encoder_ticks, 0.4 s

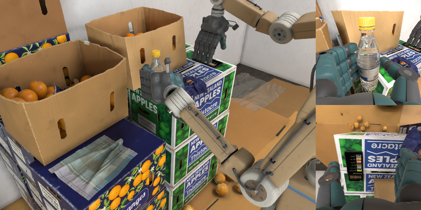R joints 59 21 49 20 -108 -87, 682 -311 1003, 0 0 -100, 0 100 0, 156, tips 0 -96 181, 43 93 184, 14 93 184, -14 93 184, -43 93 184. L joints 9 6 104 48 -41 53, 651 123 1036, 85 -50 -18, -50 -86 2, 55, tips 0 42 180, 43 -39 183, 14 -39 183, -14 -39 183, -43 -39 183. Torso joints 585. Camera -17 809 1569, 57 -59 -57, -72 -70 0
2719,2292,2611,2277,818,1055,156,0,-96,181,43,93,184,14,93,184,-14,93,184,-43,93,184,2150,2121,3235,2592,1579,2654,55,0,42,180,43,-39,183,14,-39,183,-14,-39,183,-43,-39,183,585

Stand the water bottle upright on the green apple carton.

2718,2292,2612,2278,817,1055,156,0,-96,181,43,93,184,14,93,184,-14,93,184,-43,93,184,2254,2014,3102,2497,1611,2633,40,0,30,178,43,-34,182,14,-33,182,-14,-33,182,-43,-33,182,585
